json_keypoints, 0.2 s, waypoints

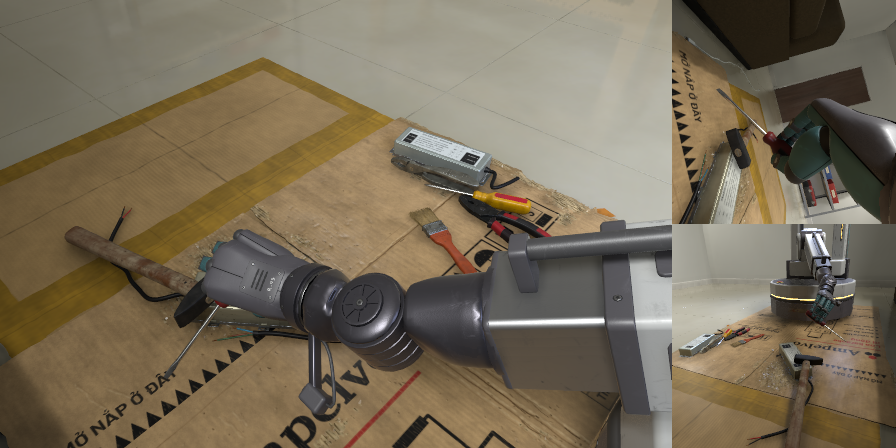R 693 223 181, 64 -30 -70, 72 55 42, 16, tips 14 30 121, 20 62 123, 6 60 123, -12 56 119, -28 56 107. Camera 325 434 655, 51 -53 -68, -72 -69 0
{"arm": {"points": [615.8, 258.7, 265.2, 680.3, 213.3, 173.0, 705.9, 233.0, 188.1], "thumb": [14.2, 30.3, 121.4], "index": [20.0, 61.6, 122.5], "middle": [5.5, 60.2, 123.1], "ring": [-11.9, 56.4, 118.8], "little": [-27.9, 56.4, 107.4]}}

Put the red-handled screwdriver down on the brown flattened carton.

{"arm": {"points": [611.3, 265.2, 259.6, 689.4, 218.7, 180.6, 702.8, 232.1, 188.6], "thumb": [19.8, 72.3, 97.3], "index": [20.2, 34.5, 111.7], "middle": [4.4, 45.0, 115.6], "ring": [-11.6, 50.6, 116.8], "little": [-27.7, 57.3, 107.7]}}
